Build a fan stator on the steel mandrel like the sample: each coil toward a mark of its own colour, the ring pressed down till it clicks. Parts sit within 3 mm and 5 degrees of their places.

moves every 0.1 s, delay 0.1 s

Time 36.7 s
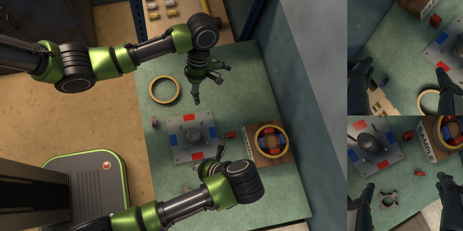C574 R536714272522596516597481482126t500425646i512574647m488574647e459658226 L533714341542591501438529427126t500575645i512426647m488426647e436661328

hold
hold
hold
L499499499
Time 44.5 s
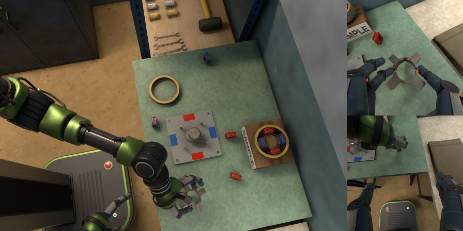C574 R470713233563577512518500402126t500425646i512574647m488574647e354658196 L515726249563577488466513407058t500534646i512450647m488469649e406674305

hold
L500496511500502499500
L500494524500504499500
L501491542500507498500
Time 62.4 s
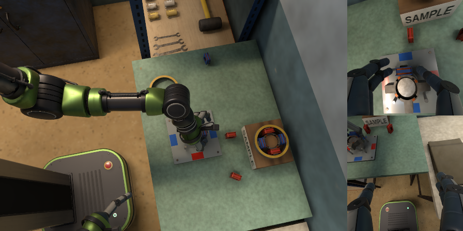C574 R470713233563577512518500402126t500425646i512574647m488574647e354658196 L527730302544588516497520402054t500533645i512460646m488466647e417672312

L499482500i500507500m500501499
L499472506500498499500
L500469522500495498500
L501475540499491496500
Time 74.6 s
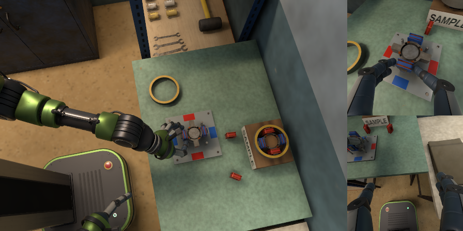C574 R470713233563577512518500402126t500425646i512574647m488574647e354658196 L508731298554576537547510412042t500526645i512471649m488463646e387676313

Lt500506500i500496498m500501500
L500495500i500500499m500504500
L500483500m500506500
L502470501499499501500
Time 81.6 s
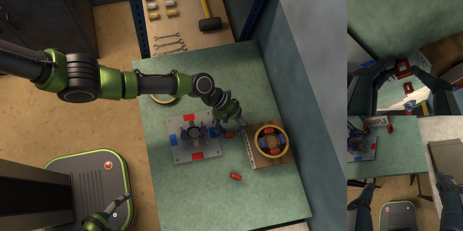C574 R470713233563577512518500402126t500425646i512574647m488574647e354658196 L551738304526587458593466485030t500520644i512471647m488474649e442659320

L498493500
L498485500
L498472499
L499464500
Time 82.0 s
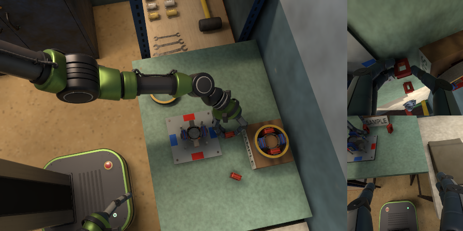C574 R470713233563577512518500402126t500425646i512574647m488574647e354658196 L550736304525587458593466485030t500519644i512471647m488473650e440661319

L499470500
L499482500
hold
hold
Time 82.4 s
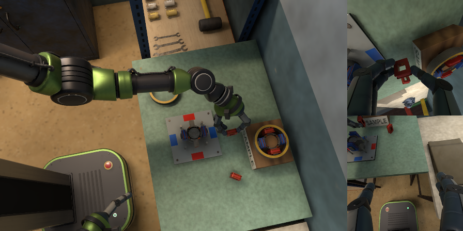C574 R470713233563577512518500402126t500425646i512574647m488574647e354658196 L550727304526587459593466485030t500519643i512471647m488473650e437663319

hold
hold
L496491501
L493483502500500501500
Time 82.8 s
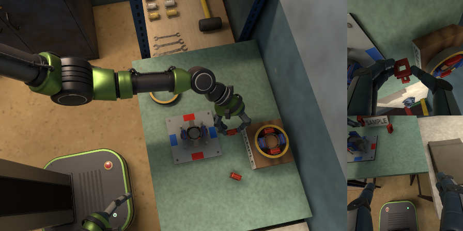C574 R470713233563577512518500402126t500425646i512574647m488574647e354658196 L551727304526587458593466485030t500519643i512471647m488473650e437663319

L485476506500500502500
L476473510499500503500
L464476515498500504500
L455479519498501504500
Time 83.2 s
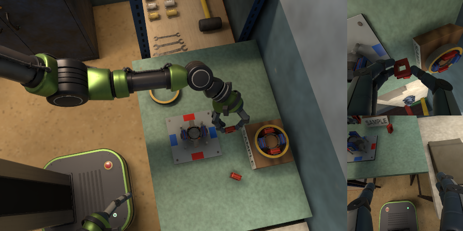C574 R470713233563577512518500402126t500425646i512574647m488574647e354658196 L546720305524588458593467485030t500519643i512471647m488473650e430667319

L446487523498501505500
L441495525497501506500
L442508524497501506500
L448520522497501506500
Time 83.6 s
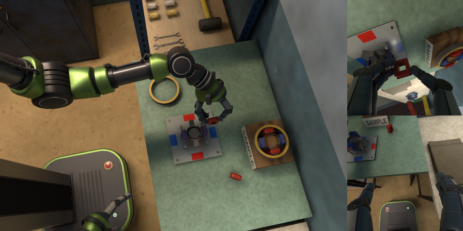C574 R470713233563577512518500402126t500425646i512574647m488574647e354658196 L529716313519588456595472486030t500519643i512471647m488473650e416672320

L461530516
L475533510499501503500
L487529504
L494522502
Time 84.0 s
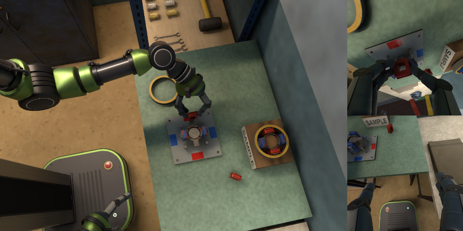C574 R470713233563577512518500402126t500425646i512574647m488574647e354658196 L517724317515587454596476486030t500519643i512471647m488473650e410674320

L497513500
L498506500
hold
hold
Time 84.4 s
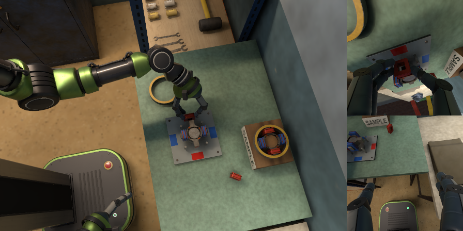C574 R470713233563577512518500402126t500425646i512574647m488574647e354658196 L516730318514588454596476485030t500519643i512471647m488473650e410674320

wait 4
L500500499
L501501499499500500500
hold
L501501499
L501501498
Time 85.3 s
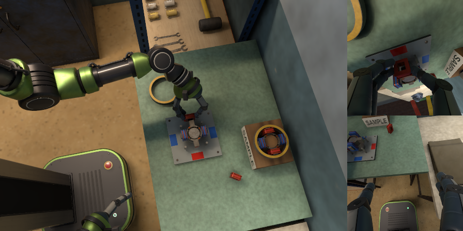C574 R470713233563577512518500402126t500425646i512574647m488574647e354658196 L516730318514587453596476485030t500519643i512471647m488473650e411673320

L501500496
L501499495
L500499494
L500499494
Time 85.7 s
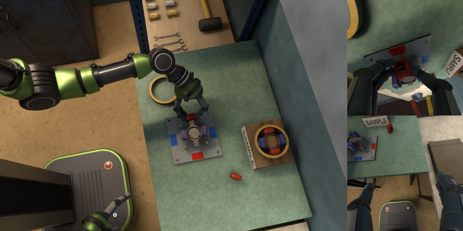C574 R470713233563577512518500402126t500425646i512574647m488574647e354658196 L517731317514587453596476485030t500519643i512471647m488473650e411673320

L500499493
L501499492
L501500491
L501500492
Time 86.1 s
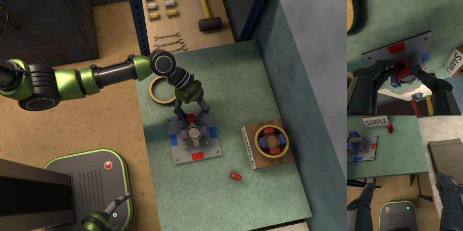C574 R470713233563577512518500402126t500425646i512574647m488574647e354658196 L517731315514587453596477485030t500518643i512471647m488473650e411673319

L500500492
L500500494
L500500495
hold
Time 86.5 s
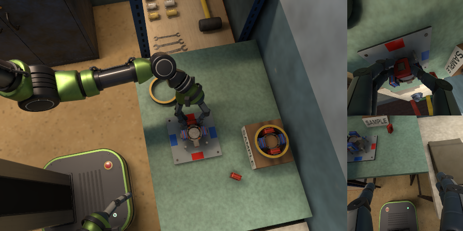C574 R470713233563577512518500402126t500425646i512574647m488574647e354658196 L518731312514587453596476485030t500518643i512471647m488473650e411673319

hold
hold
Lt500503502m500511498
Lt500501501m500504500
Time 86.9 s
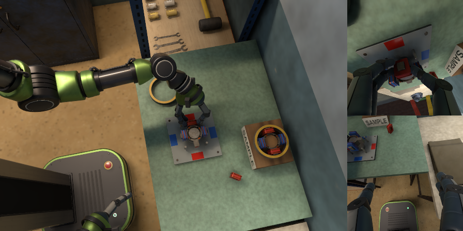C574 R470713233563577512518500402126t500425646i512574647m488574647e354658196 L518731312514587453596476485030t500519644i512471647m488473650e411673319

Lt500500499i500499500m500499500
Lt500500499i500497500m500496500
Lt500501499i500496500m500495499
Lt500503500i500495500m500495499
